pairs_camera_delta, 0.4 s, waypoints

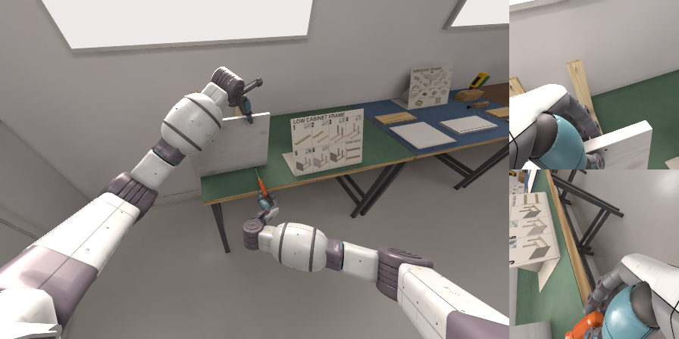R 46 119 891, -23 -66 71, 77 32 55, 12, tips 19 40 152, 35 74 155, 8 72 154. L -22 -229 819, 34 58 74, 26 70 -67, 12, tips 22 -46 151, 33 -78 154, 9 -78 154. Base. Head 2 46. Camera 1536, 0 -70 -72

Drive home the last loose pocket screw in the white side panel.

R: position x=-1 y=+0 z=+3 rotation rx=-2.5 ry=-5.8 rz=+5.5 grip=-12 thumb thumb_x=+5 thumb_y=+26 thumb_z=-10 index index_x=-4 index_y=-16 index_z=-6 middle middle_x=+0 middle_y=-11 middle_z=-5 | L: position x=+0 y=+5 z=+5 rotation rx=-0.5 ry=-0.7 rz=+0.1 grip=-12 thumb thumb_x=+1 thumb_y=-21 thumb_z=-8 index index_x=-2 index_y=+15 index_z=-5 middle middle_x=-1 middle_y=+13 middle_z=-5 | base forward=+0 left=+0 turn_left=+0.0
